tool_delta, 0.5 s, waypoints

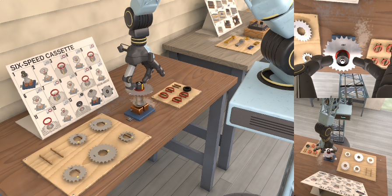R -33 565 1098, 0 100 -1, 61 1 79, 48, tips 0 -36 158, 30 125 157, 0 35 160, -30 125 157. Camera 693, 0 50 87, 100 0 0

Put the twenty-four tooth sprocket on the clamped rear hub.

R500500478500500500501t500500500i500500500m500500500r500500500
